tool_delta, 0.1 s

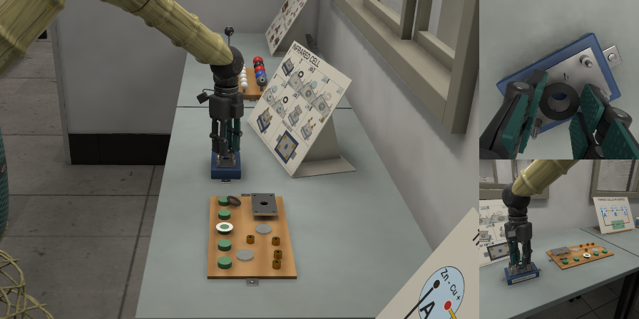R -24 654 1465, 0 100 1, 68 -1 73, 34. Camera 728, 1 43 90, 100 -2 0

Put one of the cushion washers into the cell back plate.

R500500514500500500497
